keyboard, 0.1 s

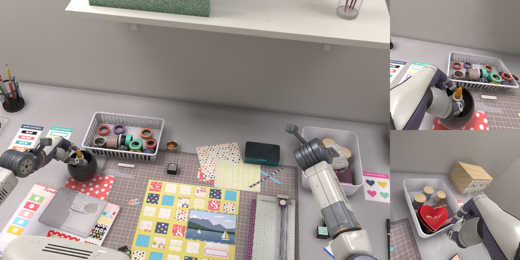R 402 1002 791, 5 98 19, 85 -14 50, 4, tips 15 33 124, 16 61 125, 6 43 74, -10 41 66, -21 39 60. L -353 1075 878, 69 71 13, 19 0 -98, 9, tips 16 -29 124, 16 -61 126, 6 -45 63, -10 -43 56, -22 -42 51. Base. Camera 1170, 1 73 68, 100 -2 0

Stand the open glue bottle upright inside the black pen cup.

L> z2 thumb 1 2 0 index 0 -3 0
